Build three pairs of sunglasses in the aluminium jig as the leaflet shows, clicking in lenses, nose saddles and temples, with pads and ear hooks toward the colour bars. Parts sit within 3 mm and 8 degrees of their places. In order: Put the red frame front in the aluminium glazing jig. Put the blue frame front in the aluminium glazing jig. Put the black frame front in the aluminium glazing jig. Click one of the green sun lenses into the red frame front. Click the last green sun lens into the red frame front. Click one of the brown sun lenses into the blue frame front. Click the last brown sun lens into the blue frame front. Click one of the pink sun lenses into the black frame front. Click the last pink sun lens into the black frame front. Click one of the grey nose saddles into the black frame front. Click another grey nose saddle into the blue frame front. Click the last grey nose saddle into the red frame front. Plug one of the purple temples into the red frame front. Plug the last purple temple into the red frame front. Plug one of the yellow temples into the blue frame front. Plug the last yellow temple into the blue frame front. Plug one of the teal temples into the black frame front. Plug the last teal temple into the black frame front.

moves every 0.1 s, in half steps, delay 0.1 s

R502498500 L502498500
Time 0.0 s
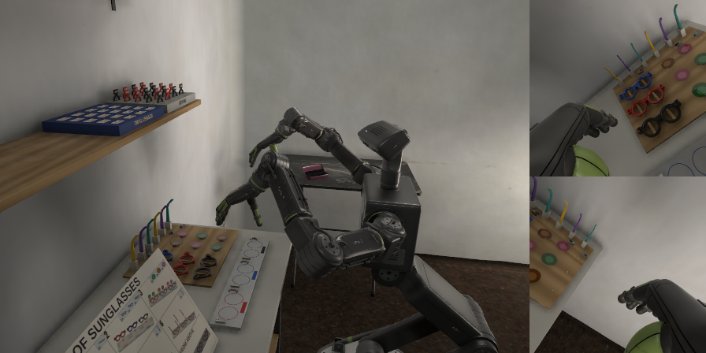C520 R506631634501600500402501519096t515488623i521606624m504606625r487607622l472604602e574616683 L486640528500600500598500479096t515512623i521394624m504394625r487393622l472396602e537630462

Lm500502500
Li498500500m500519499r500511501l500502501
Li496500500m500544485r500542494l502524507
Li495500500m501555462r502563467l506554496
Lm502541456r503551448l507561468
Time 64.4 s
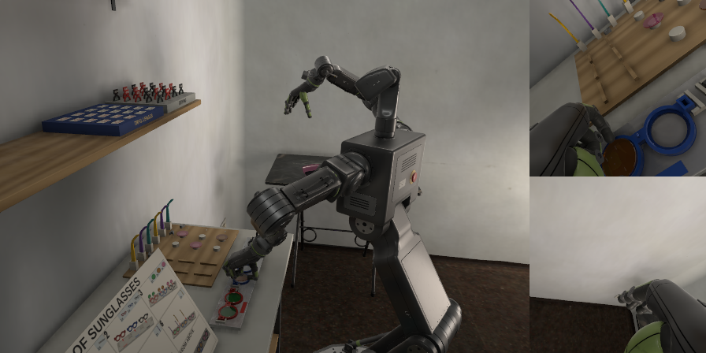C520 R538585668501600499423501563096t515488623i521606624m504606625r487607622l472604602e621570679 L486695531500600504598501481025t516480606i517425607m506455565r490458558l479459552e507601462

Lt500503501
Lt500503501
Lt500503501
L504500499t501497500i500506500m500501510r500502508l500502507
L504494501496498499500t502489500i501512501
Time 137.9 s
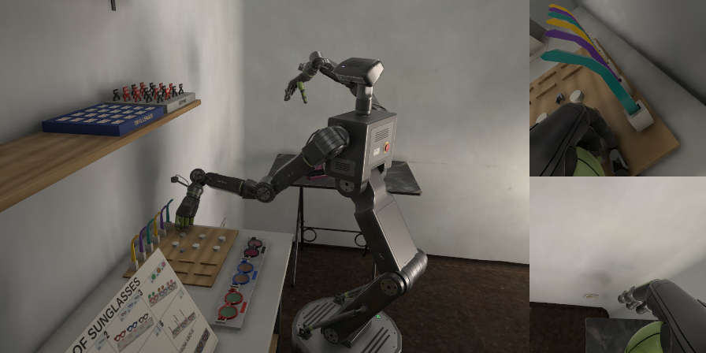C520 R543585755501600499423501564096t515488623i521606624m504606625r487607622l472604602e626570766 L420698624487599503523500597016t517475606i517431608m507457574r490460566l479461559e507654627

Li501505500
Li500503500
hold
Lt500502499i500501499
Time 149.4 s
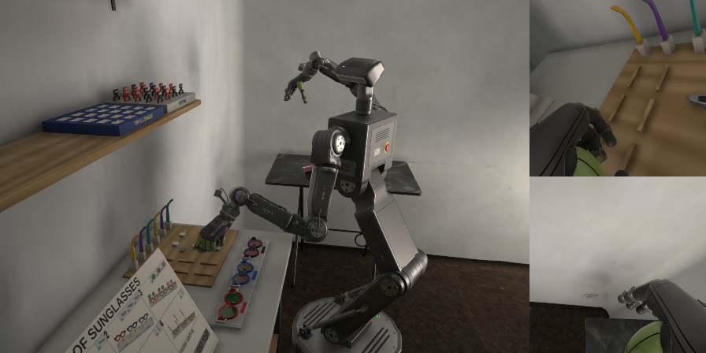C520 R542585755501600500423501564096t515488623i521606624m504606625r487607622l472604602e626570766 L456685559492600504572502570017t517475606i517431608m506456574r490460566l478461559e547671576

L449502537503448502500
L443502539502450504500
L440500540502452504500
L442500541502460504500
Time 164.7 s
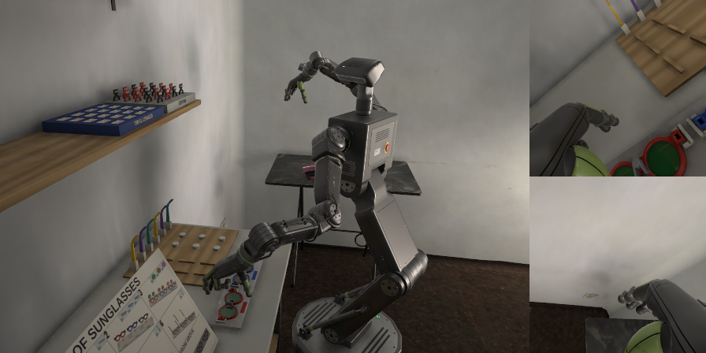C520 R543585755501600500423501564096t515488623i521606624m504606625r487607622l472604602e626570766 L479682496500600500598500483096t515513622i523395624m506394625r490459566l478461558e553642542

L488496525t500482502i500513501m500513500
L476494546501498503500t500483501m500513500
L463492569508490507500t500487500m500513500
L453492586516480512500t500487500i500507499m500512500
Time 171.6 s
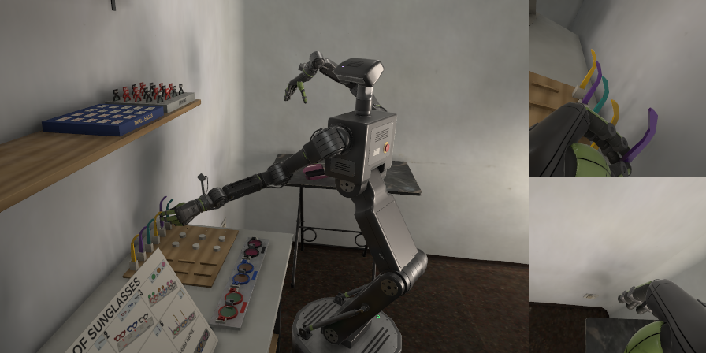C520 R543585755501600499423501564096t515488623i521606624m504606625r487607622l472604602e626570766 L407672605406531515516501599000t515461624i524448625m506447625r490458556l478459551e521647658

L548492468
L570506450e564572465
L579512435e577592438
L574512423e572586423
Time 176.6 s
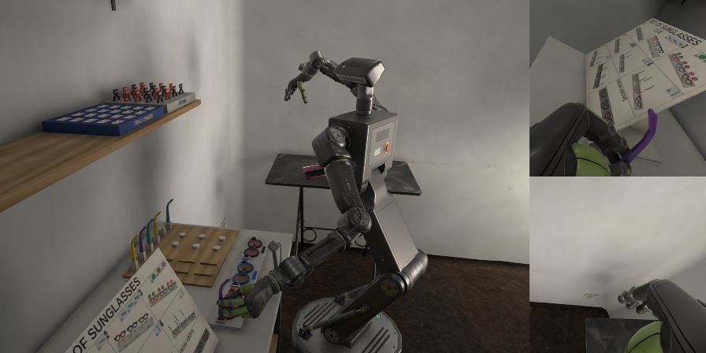C520 R543585755501600500423501564096t515488623i521606624m504606625r487607622l472604602e626570766 L477680481406533507507498600000t515461624i523448625m506447625r490457556l478459551e579653552

L501504503
L501510503498500499500
L500516504e492512509
L500522504499500497500e490516513
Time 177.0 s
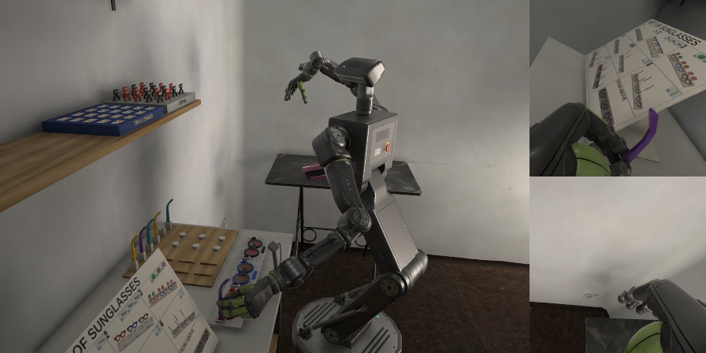C520 R543585755500600499423501564096t515488623i521606624m504606625r487607622l472604602e626570766 L477680481406532507507500600000t515461624i523448625m506447625r490457556l478459551e579653551

L501522503e495510509
Le498506503
hold
Lt504464480
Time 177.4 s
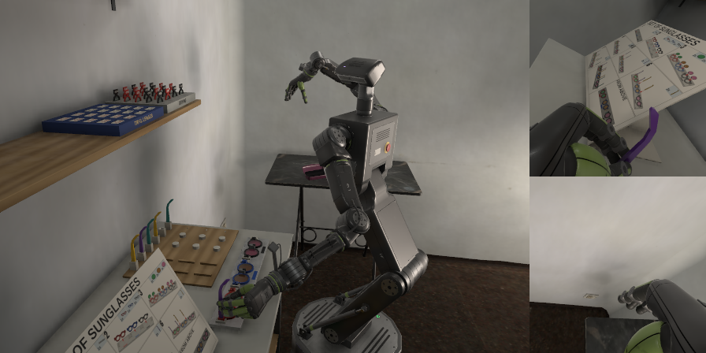C520 R543585755500600499423501564096t515488623i521606624m504606625r487607622l472604602e626570766 L477681481405532506507500600000t516461624i523448625m506447625r490457556l478459551e577654553

L501516503
L501506503
L502498501t502472486i496518491m499514492
L502496501t501490497i499506498m500505498
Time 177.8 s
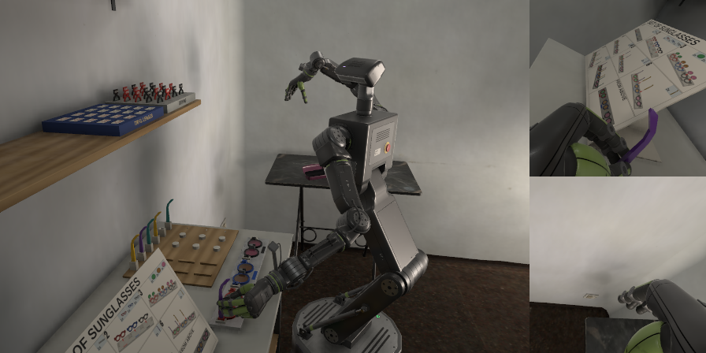C520 R543585755500600499423501564096t515488623i521606624m504606625r487607622l472604602e626570766 L477681481406533506507500600000t515461624i523448625m506447625r490457556l478459551e578654552

Lt501501500i500499500m500499500
Lt501503500i500497500m500497500
Lt501504500i500495500m500495500
Lt500505500i500492500m500494500r500500503l500500503
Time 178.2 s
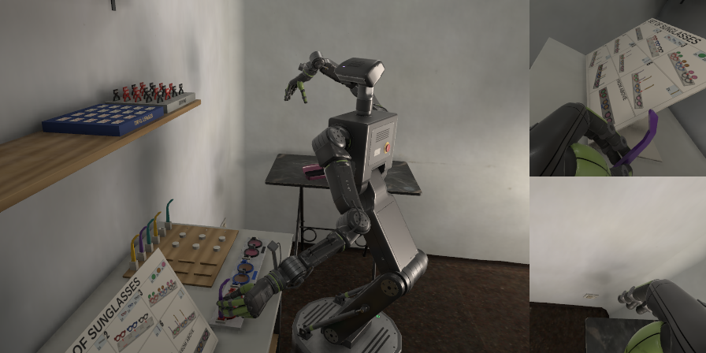C520 R543585755501600500423501564096t515488623i521606624m504606625r487607622l472604602e626570766 L477681481406534507507499600005t515464624i524445625m506444625r490457556l478459551e578654553

Lt500503500i500494500r500501504l500501503
Li500497500r500502507l501502506
L502496501t500499500r500501504l500501504
L512492500r500499503
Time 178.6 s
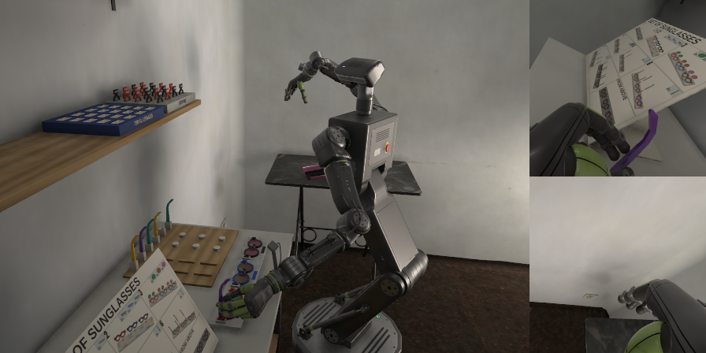C520 R543585755501600500423501564096t515488623i521606624m504606625r487607622l472604602e626570766 L477681481406534507507499600014t516468624i524439625m506439625r490459562l478460556e578654553

L522488501r500500502l500500502
L527488502r500500502
L525490501
L513492501r500501501l501500501
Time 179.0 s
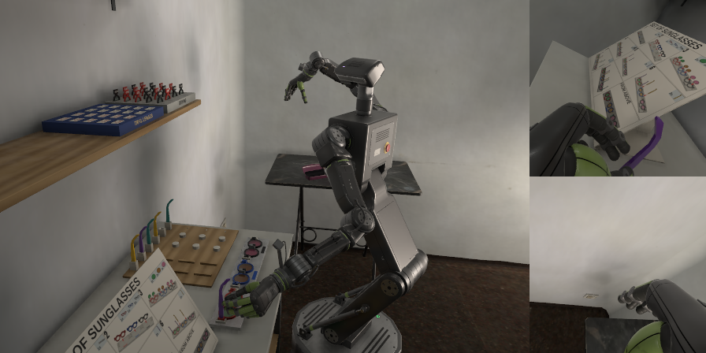C520 R543585755501600500423501564096t515488623i521606624m504606625r487607622l472604602e626570766 L481679481406534507507499600013t515467624i524439625m506439625r490459564l478461558e582653553

Lr500501501
L501498503
Lr500500501
L501496505t500504500i500496500m500496500
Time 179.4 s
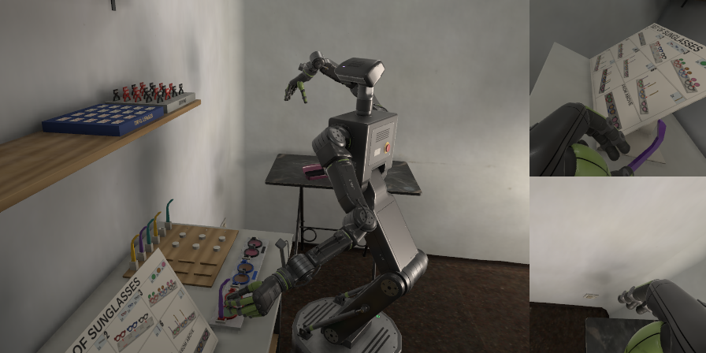C520 R543585755501600500423501564096t515488623i521606624m504606625r487607622l472604602e626570766 L483678480406534507507499600013t515467624i524439625m506439625r490460565l479461559e584653553

L510494522
L518490545
L505488563500502500500
L485488574
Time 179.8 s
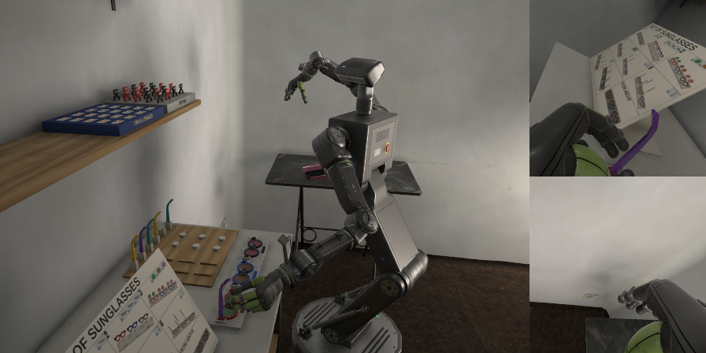C520 R543585755501600500423501564096t515488623i521606624m504606625r487607622l472604602e625570766 L485678487406534507507499600020t515471624i524435625m506435625r490460566l479461559e586657558

L455490578499504502500
L432494579499504502500
L418498575499504502500
L415498571
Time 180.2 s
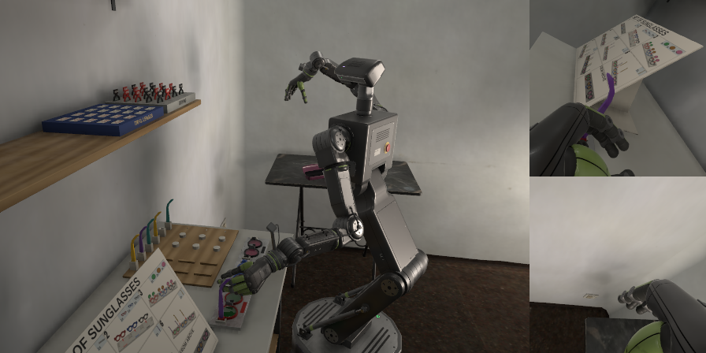C520 R543585755500600500423501564096t515488623i521606624m504606625r487607622l472604602e626570766 L473676504406533509509500600021t515471624i524435625m506435625r490460566l479461559e579669572

L415496569500504500500
L416496570500504500500
L418496571499504502500
L419498573499504502500
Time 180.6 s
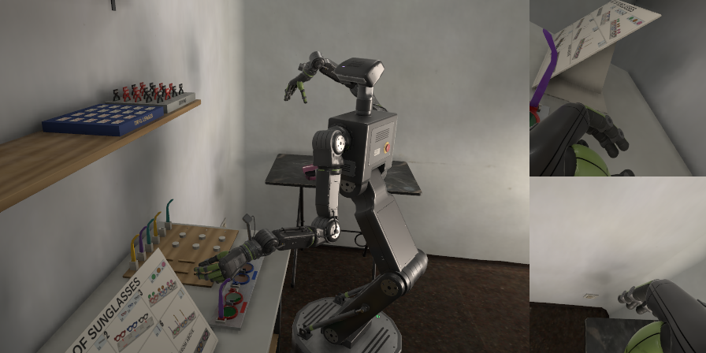C520 R542585755501600500423501564096t515488623i521606624m504606625r487607622l472604602e625570766 L454676520406533511512500599021t515471624i524435625m506435625r490460566l479461559e562676584

L421498574
L421496574500504500500
L421496574
L423496571499502502500
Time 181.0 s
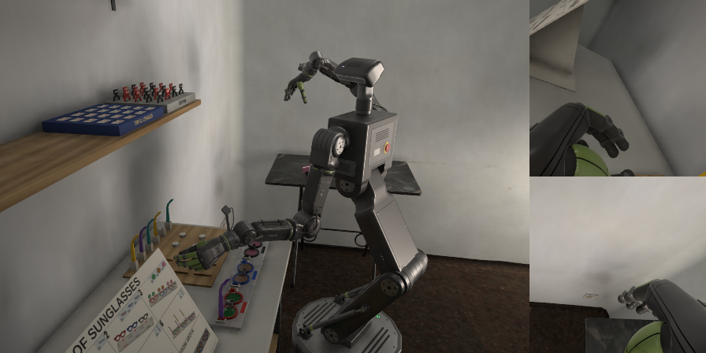C520 R542585755501600499423501564096t515488623i521606624m504606625r487607622l472604602e626570766 L435676536406532514515500599021t515471624i524435625m506435625r490460566l479461559e545677597

L423498571499502502500
L421502570
L430506561502502501500
L443508551
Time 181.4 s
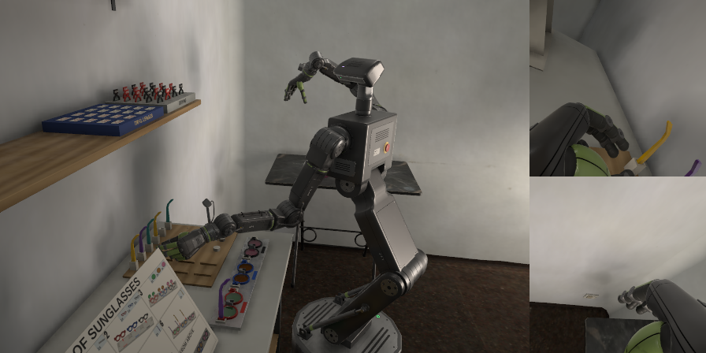C520 R542585755501600499423501564096t515488623i521606624m504606625r487607622l472604602e626570766 L417677552406532515516500599021t515471624i524435625m506435625r490460566l479461559e530673610

L461506535
L476504521
L491502508
hold
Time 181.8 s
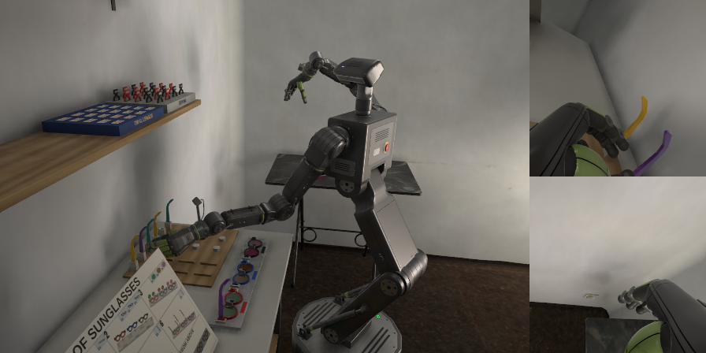C520 R542585755501600499423501564096t515488623i521606624m504606625r487607622l472604602e626570766 L409679559406531516517500599021t515471624i524435625m506435625r490460566l479461559e522668616

hold
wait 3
L505496499
hold
hold
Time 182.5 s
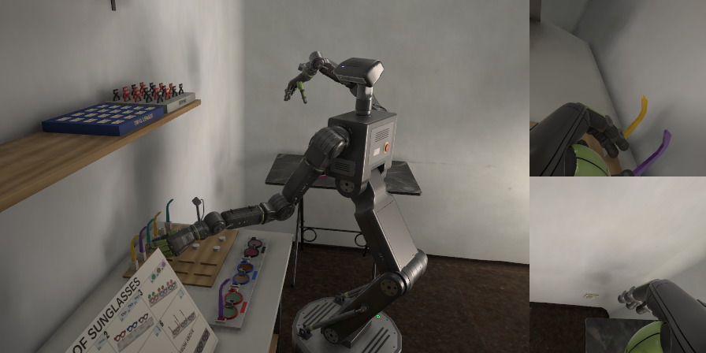C520 R542585755501600499423501564096t515488623i521606624m504606625r487607622l472604602e626570766 L409679559406531516517500599021t515471624i524435625m506435625r490460566l479461559e522668616

hold
L479508504
L457516510497498501500
L453516510
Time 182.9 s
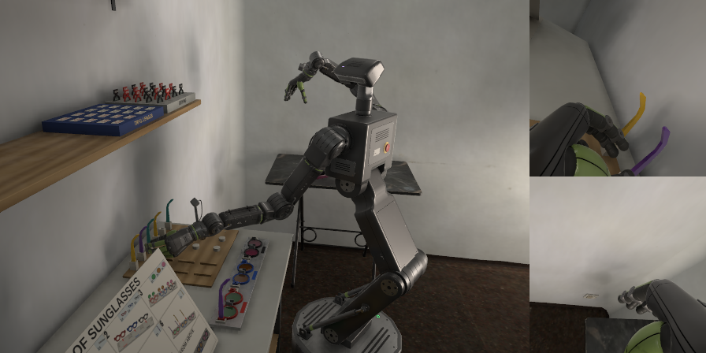C520 R543585755501600499423501564096t515488623i521606624m504606625r487607622l472604602e626570766 L406680559406531516517500599021t515471624i524435625m506435625r490460566l479461559e520667616

L462512506
L480504502
hold
hold
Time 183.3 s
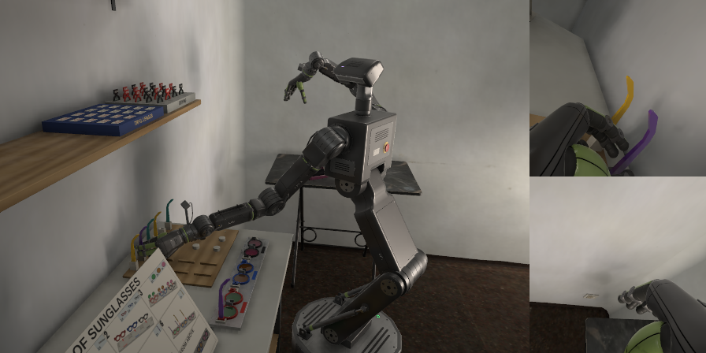C520 R542585755501600499423501564096t515488623i521606624m504606625r487607622l472604602e626570766 L398683561406531515516501599021t515471624i524435625m506435625r490460566l479461559e513661615

Lt500495500i500505500m500505500
hold
Li500505500m500505500
Lt500496500i500505500m500505500
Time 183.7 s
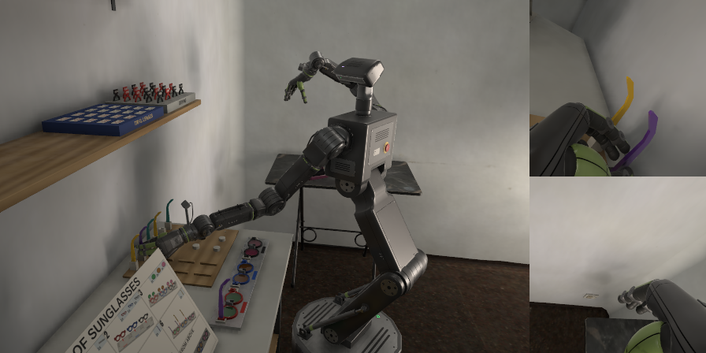C520 R542585755501600499423501564096t515488623i521606624m504606625r487607622l472604602e626570766 L399683561406531515516501599012t515467624i524439625m506439625r490460566l479461559e513661616

Li500505500m500505500
Lt499496500i500506500m500505500
Lt499496500i500506500m500505500
Lt499500500i500505500m500505500
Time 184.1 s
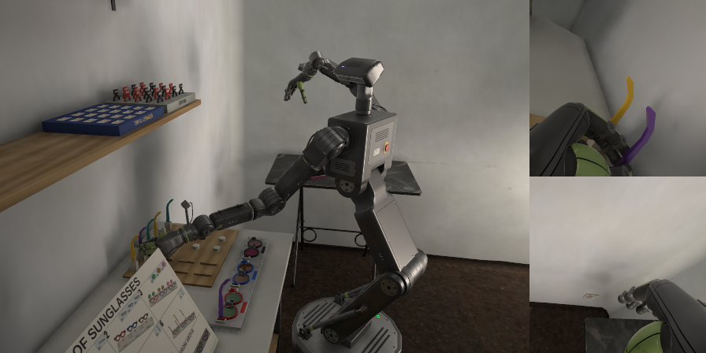C520 R542585755501600499423501564096t515488623i521606624m504606625r487607622l472604602e626570766 L399683561406531515516501599004t515464624i524445626m506445625r490460566l479461559e513661616

Lt502486495i498507497m499506497r500500499l500500499
Lt504470486i496513493m499512492r500500497l500500497
Lt506459477i495518490m498517489
Lt506462478m498517489r500500497
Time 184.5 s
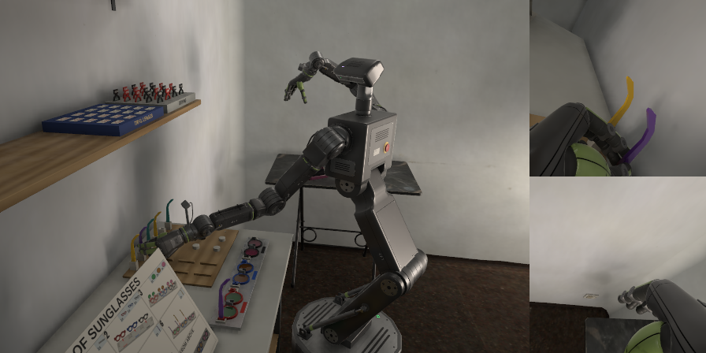C520 R542585755501600499423501564096t515488623i521606624m504606625r487607622l472604602e626570766 L399683561406531515516501599000t515462624i523447625m507447625r490460564l478460557e513661616

Lt505462478i496520490m497518489r500500497l501499498
Ll501499498
Lr500500497l501499498
L503494499
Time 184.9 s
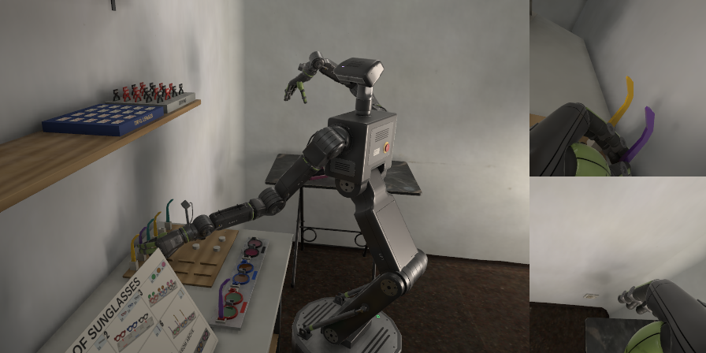C520 R542585755501600499423501564096t515488623i521606624m504606625r487607622l472604602e626570766 L399683561406531515516501599000t515461624i522447625m507447625r490460561l479460555e513661616

L504484500r500499497l500500498
L503470502
L503460502r500499498l500500498
L503460502
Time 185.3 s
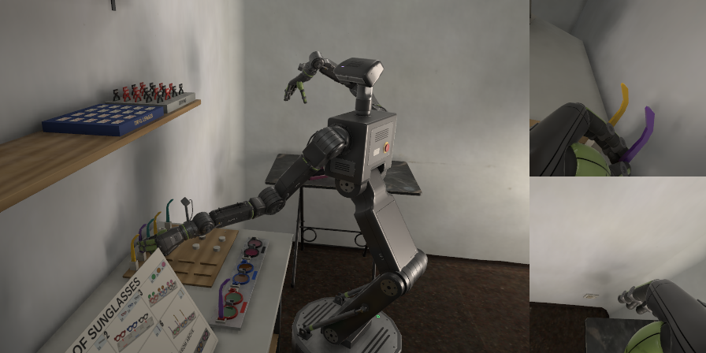C520 R542585755501600499423501564096t515488623i521606624m504606625r487607622l472604602e626570766 L399679561406531515516501599000t515461623i522447625m507447625r490459558l479459553e512661617

L503456502t506463479r500499498l500499499
L505454499
L519462495
L539474492
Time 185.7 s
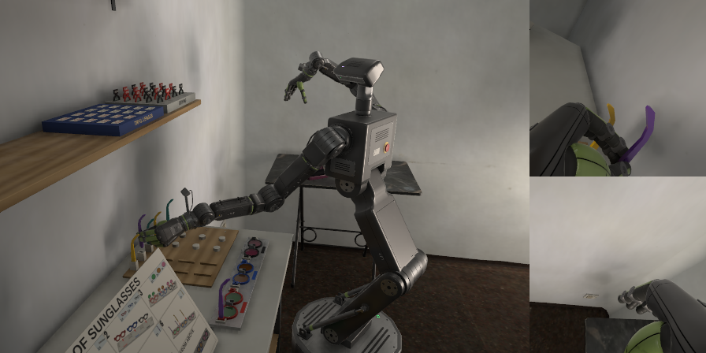C520 R542585755501600499423501564096t515488623i521606624m504606625r487607622l472604602e626570766 L400670561406531515516501599000t515461624i522447625m507447625r490458556l478458551e511660619

L568488481e553542491
L592498468e573552477
L600502458e581550468
L599500448
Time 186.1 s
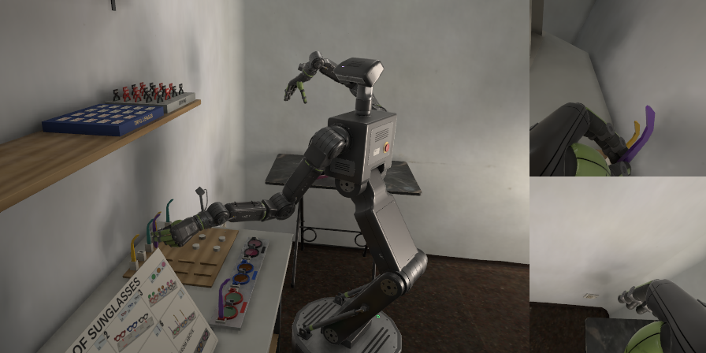C520 R542585755501600499423501564096t515488623i521606624m504606625r487607622l472604602e626570766 L416669555406532515516501599000t515461624i522447625m507447625r490458556l478458551e522668618

L597500443
L594500441
L592500440
L594502441
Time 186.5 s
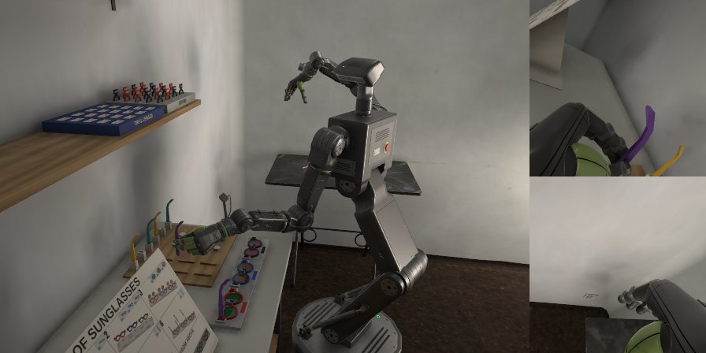C520 R542585755501600499423501564096t515488623i521606624m504606625r487607622l472604602e626570766 L437669543406531515516501599000t515461624i522447625m507447625r490458556l478458551e540676608

L596502442
L597502443
L596504444502500501500
L595508446
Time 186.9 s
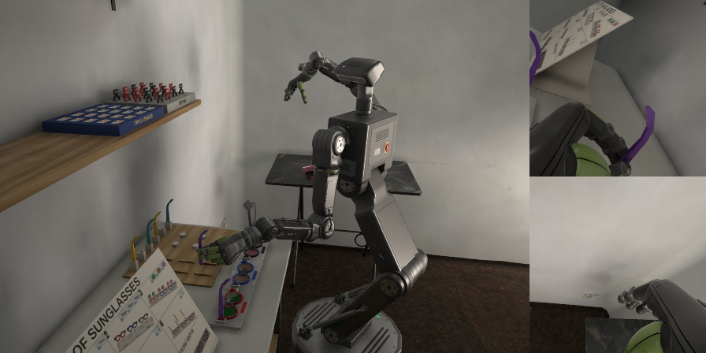C520 R542585755501600499423501564096t515488623i521606624m504606625r487607622l472604602e626570766 L458670530406531515516501599000t515461624i522447625m507447625r490458556l478458551e559678597

L596510445
L594512445500502500500i497520490m498519488r499499500
L582514453
L569516459
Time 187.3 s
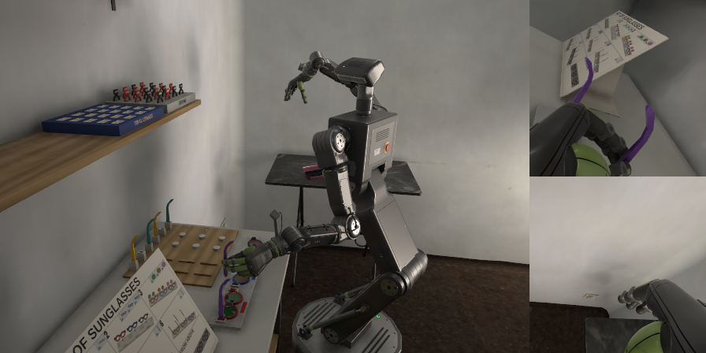C520 R543585755501600499423501564096t515488623i521606624m504606625r487607622l472604602e626570766 L479672518406531515516501599000t515461624i522447625m506447625r490457556l478458551e580674586

L548514472
L529510482
L513506494
hold
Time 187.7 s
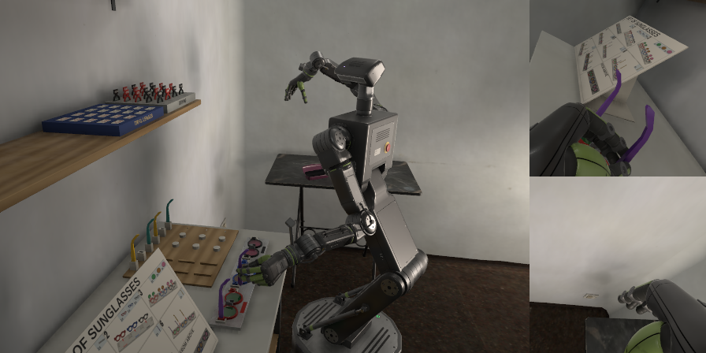C520 R543585755500600499423501564096t515488623i521606624m504606625r487607622l472604602e626570766 L489675512406531515516501599000t515461623i522447625m505447625r490457556l478458551e592668580

hold
L500498500
L500498500500498500500
L492498502498496499500
L483500506496494500500
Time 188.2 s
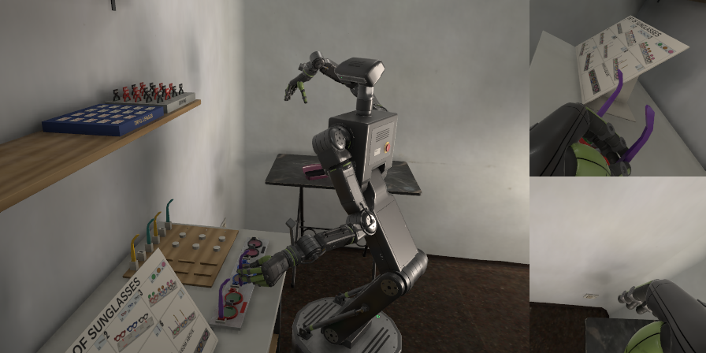C520 R543585755500600499423501564096t515488623i521606624m504606625r487607622l472604602e626570766 L489675512406531515516501599000t515461623i522447625m505447625r490457556l478458551e593668580

L477502508494494499500
L477502508494492499500
L481506505493494500500
L486512504496496500500
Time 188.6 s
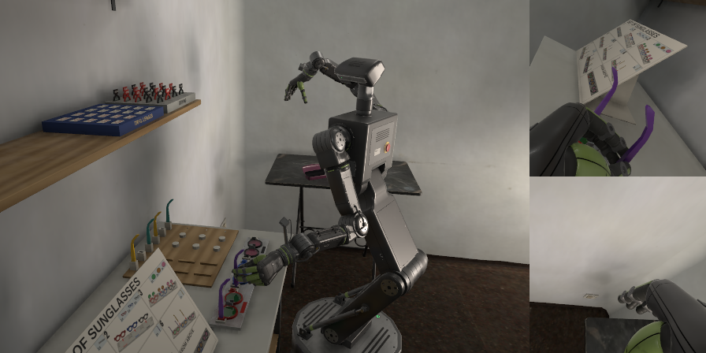C520 R543585755500600499423501564096t515488623i521606624m504606625r487607622l472604602e626570766 L484676513406532509511504599000t515461623i522447625m505447625r490457556l478458551e586673586

L494516503
L500516500500498500500
hold
Lt505463479
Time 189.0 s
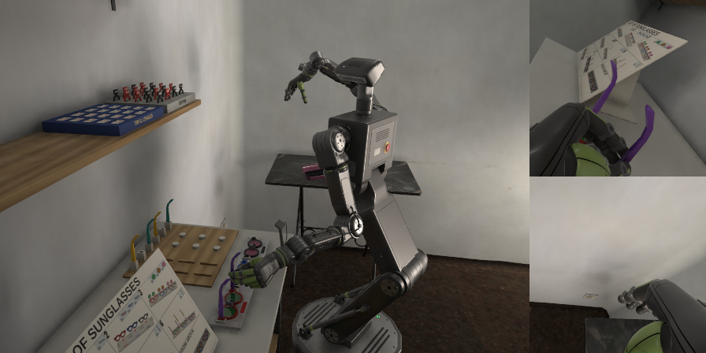C520 R543585755501600499423501564096t515488623i521606624m504606625r487607622l472604602e626570766 L482680513406533506509506599000t515461624i522447625m505447625r490457556l478458551e583674588

hold
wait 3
L499500502
hold
hold
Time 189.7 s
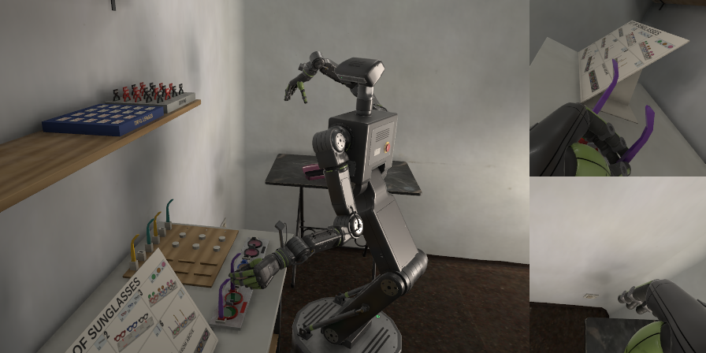C520 R543585755501600499423501564096t515488623i521606624m504606625r487607622l472604602e626570766 L482680514406533506509506599000t514461623i522447625m505447625r490457556l478458551e583674588

hold
L499504502
L499512502
L499518502
L499522502500500500500
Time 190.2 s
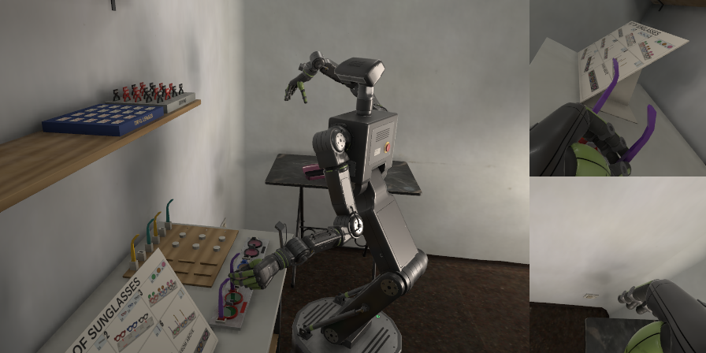C520 R543585755500600499423501564096t515488623i521606624m504606625r487607622l472604602e626570766 L482680514405532506508507599000t515461623i522447625m505447625r490457556l478458551e583674588

hold
Lt503463479m499518489
L497520501
hold
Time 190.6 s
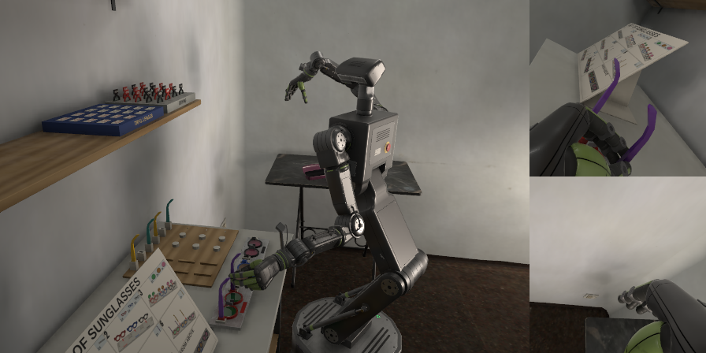C520 R543585755500600499423501564096t515488623i521606624m504606625r487607622l472604602e626570766 L482681514405531505508508599000t515461624i523447625m506447625r490457556l478458551e584674587

hold
L498508499
L500498500t501471486i497515493m498514492
L498498499t500490496i499505498m499505497
Lt501501500i501499500m500499500
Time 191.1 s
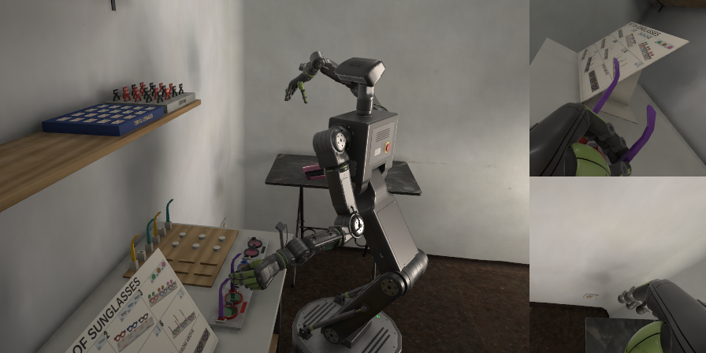C520 R543585755500600499423501564096t515488623i521606624m504606625r487607622l472604602e626570766 L482681514405532506508507599000t515461624i522447625m507447625r490457556l478458551e583674588

L500500500t501503500i501497500m500497500
Lt501504500i500495500m500495500
Lt500505500i500494500m500493500r500501502l500501501
Li501495500m500495500r500502506l501502505
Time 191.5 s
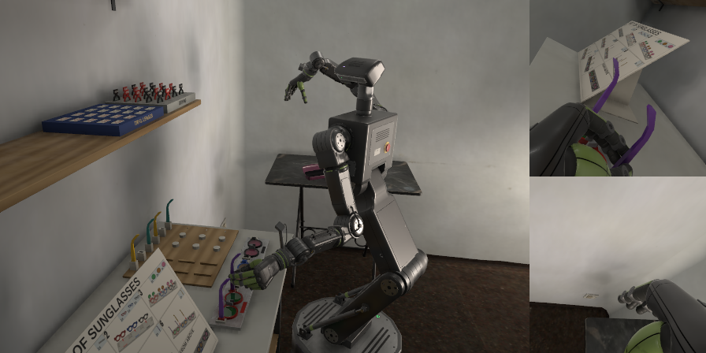C520 R543585755500600499423501564096t515488623i521606624m504606625r487607622l472604602e626570766 L482681514405532506508507599006t516464624i522443625m507444625r490457556l478458551e583674588

Lt499501501i501498500r500501504l500501504
L503496502l500501503
L512494500r500500502l500500502
L522490499
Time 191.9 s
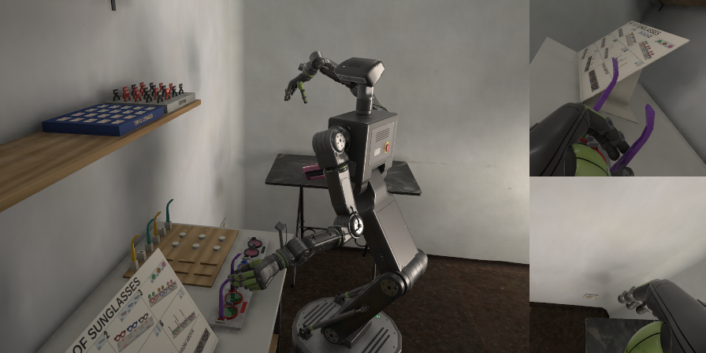C520 R543585755501600499423501564096t515488623i521606624m504606625r487607622l472604602e626570766 L482681514405532506508507599014t515467625i523439625m507439625r490459561l478460556e583674588

L526488499m500500501r500500502l501500502
L524490498r500500502
L514494499r500500502l500500502
Lr500500502
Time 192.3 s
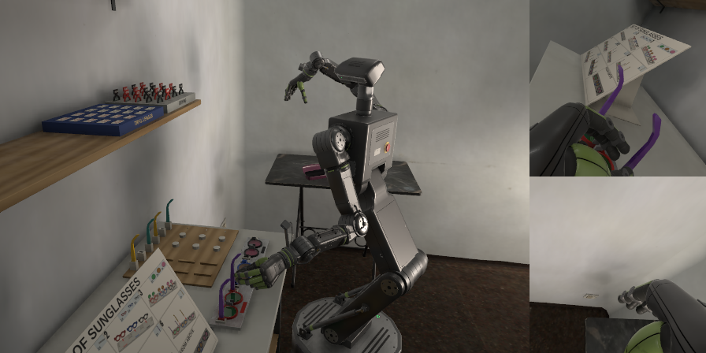C520 R543585755501600499423501564096t515488623i521606624m504606625r487607622l472604602e626570766 L487679513405532506508507599013t515467625i523439625m507439626r490459563l478460558e588672588

Ll500500501
Lr500501501
hold
Lr500501501e487508511
Le464520530
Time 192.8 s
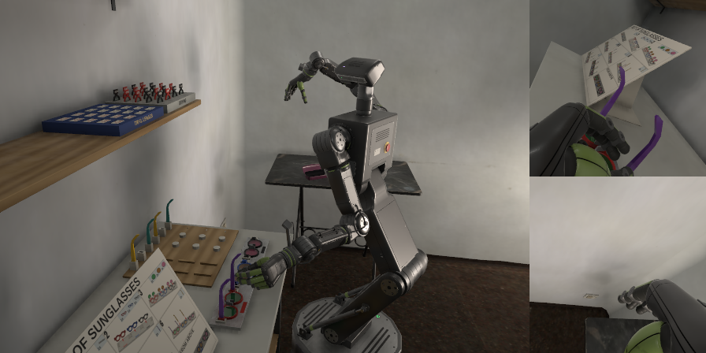C520 R543585755501600499423501564096t515488623i521606624m504606625r487607622l472604602e626570766 L488679513405532506508507599013t515467625i523439625m507439626r490460566l478460559e589672588

Le448526542
L500498500e440524544
Le432520542
Le426516541
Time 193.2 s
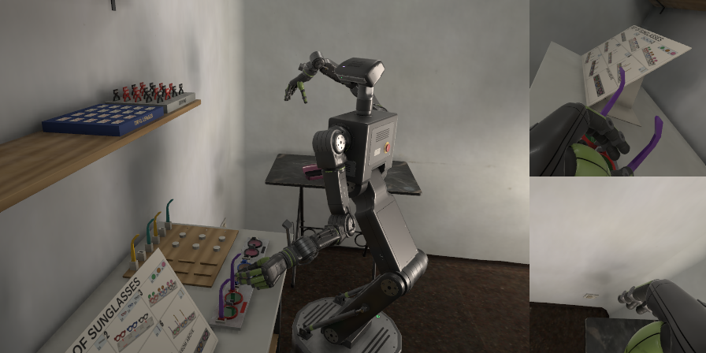C520 R543585755501600499423501564096t515488623i521606624m504606625r487607622l472604602e626570766 L488679513405532506509507599013t515467625i523439625m507439626r490460566l478460559e579677595

Le420512539
L501496498e416506535
Le414498529
Le412492525
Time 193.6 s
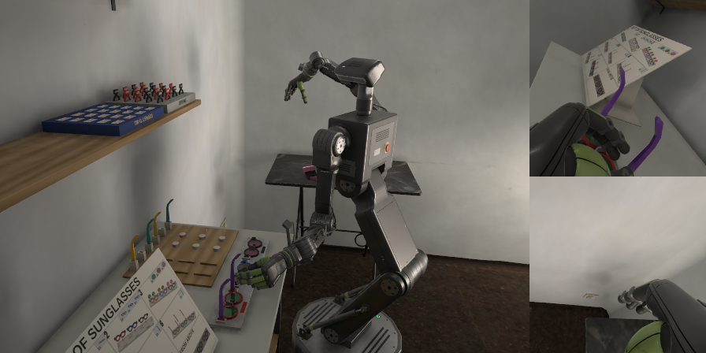C520 R543585755501600499423501564096t515488623i521606624m504606625r487607622l472604602e626570766 L488679513405532506509507599013t515467625i523439625m507439626r490460566l478460559e561680604

Le410486520
L509494501t500504500i500496500m500496500e429486512
L526478499500502500500e472494500
L546460496e511502488
